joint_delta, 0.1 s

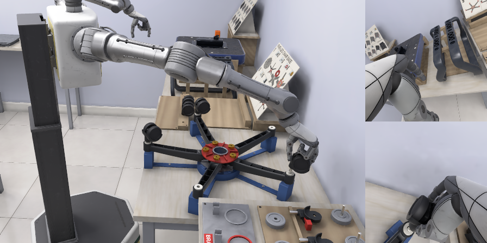R joints 70 79 -101 46 -77 37 -149, 661 -726 953, -3 3 -100, 71 -70 -4, 29, tips 14 21 134, 17 83 135, 7 48 68, -11 46 60. L joints 106 119 -119 131 71 -42 40, 486 519 1093, 0 0 -100, -100 0 0, 53, tips 11 -4 134, 17 -98 136, 7 -47 80, -11 -44 71. Torso joints 763. Base. Camera -138 -1511 1620, 36 81 -46, 92 -39 4

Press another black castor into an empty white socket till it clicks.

R497497503493505500493485t505540486i504462488m500500500r500500500 L500500500500500500500501t499500500i500500500m500500500r500500500
